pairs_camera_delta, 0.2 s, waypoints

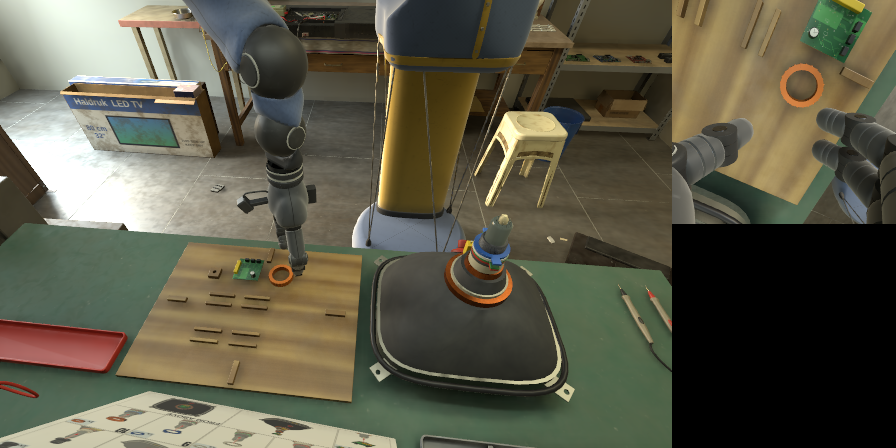R -84 58 693, 0 75 66, -27 -64 72, 53, tips 0 -39 177, 15 37 178, -15 37 178. Base. Camera 625, -1 -71 -70

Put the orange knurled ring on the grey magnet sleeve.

position x=-30 y=+14 z=+21 rotation rx=+4.1 ry=+3.1 rz=+1.7 thumb thumb_x=+0 thumb_y=+0 thumb_z=+0 index index_x=+0 index_y=-1 index_z=+0 middle middle_x=+0 middle_y=+0 middle_z=+0 | base forward=+0 left=+0 turn_left=+0.0
